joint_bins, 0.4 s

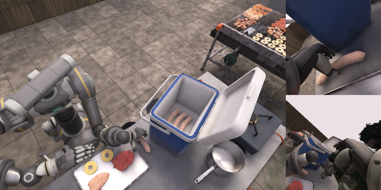R joints 151 42 -125 113 -135 -25 -114, 562 33 309, 11 73 -67, 11 66 74, 81, tips 13 -11 103, 18 89 104, 3 89 106, -10 90 102, -24 88 86. L joints 50 -10 11 112 -65 -115 52, 568 326 41, 9 9 -99, 16 -98 -7, 45, tips 13 -11 105, 18 -69 105, 3 -69 105, -10 -69 102, -23 -71 91. Torso joints 190. Camera 873 84 1047, -46 36 -81, 58 81 3

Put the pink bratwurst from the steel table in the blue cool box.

129 128 128 128 128 128 128 255 128 128 128 128 128 128 128 128 128 128 128 128 128 128 128 119 134 124 127 141 127 140 101 128 122 128 128 134 128 128 134 128 128 134 128 128 135 128 128
